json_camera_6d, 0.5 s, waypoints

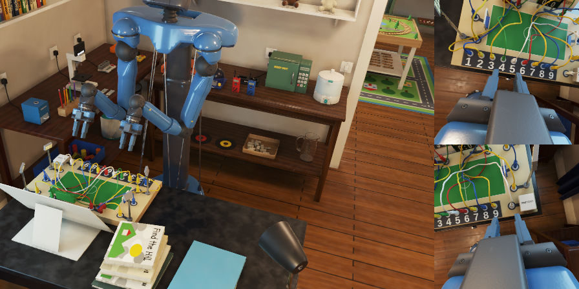R -677 -48 2044, -22 98 3, -96 -22 20, 35. L -436 14 1997, -24 97 2, -95 -24 19, 35. Base. Camera 1306, 8 -83 -55
{"right": {"position": [-0.677, -0.048, 2.044], "rotation": [-0.199, -0.018, -0.980, -0.955, -0.220, 0.198], "gripper": 0.035}, "left": {"position": [-0.436, 0.014, 1.997], "rotation": [-0.187, -0.031, -0.982, -0.952, -0.239, 0.189], "gripper": 0.035}, "base": [0.000, 0.000, 0.000]}

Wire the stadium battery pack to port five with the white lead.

{"right": {"position": [-0.677, -0.048, 2.044], "rotation": [-0.199, -0.018, -0.980, -0.955, -0.221, 0.198], "gripper": 0.035}, "left": {"position": [-0.431, 0.009, 1.995], "rotation": [-0.186, -0.034, -0.982, -0.953, -0.235, 0.189], "gripper": 0.035}, "base": [0.000, 0.000, 0.000]}
